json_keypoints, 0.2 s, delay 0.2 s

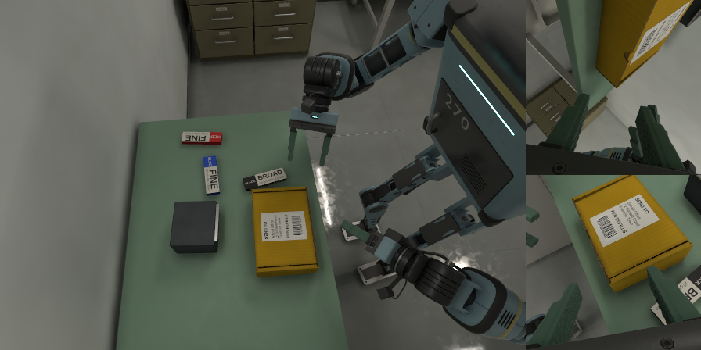R 432 -93 154, 31 64 -70, 90 -43 0, 70. L 375 98 107, 44 -80 -41, 56 -11 82, 50. Base. Camera 644 282 837, -12 -46 -88, -97 26 0
{"right": {"points": [394.7, -170.5, 238.0, 391.1, -73.9, 153.9, 472.1, -112.3, 154.1]}, "left": {"points": [321.5, 193.1, 156.2, 394.7, 93.8, 135.5, 354.9, 101.5, 78.0]}, "base": [0.0, 0.0, 0.000]}

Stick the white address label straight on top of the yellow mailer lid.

{"done": true}
